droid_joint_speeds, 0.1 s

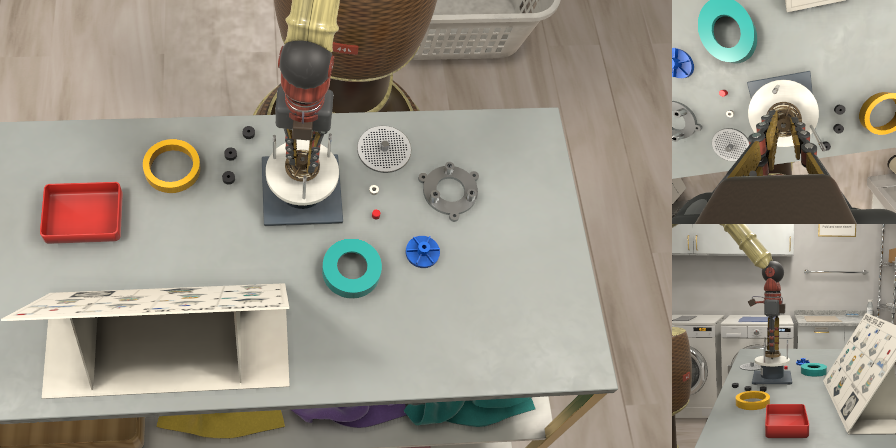R joints 3 13 34 92 0 41 -8, 579 -32 132, 0 0 -100, 9 -100 0, 19. Torso joints 260. Base. Camera 1419 79 1522, -46 -2 -89, -14 99 5

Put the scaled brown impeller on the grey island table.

[0.00, -0.14, -0.12, 0.01, 0.00, 0.26, 0.00, 0.93, 0.000, 0.000, 0.000, 0.00]
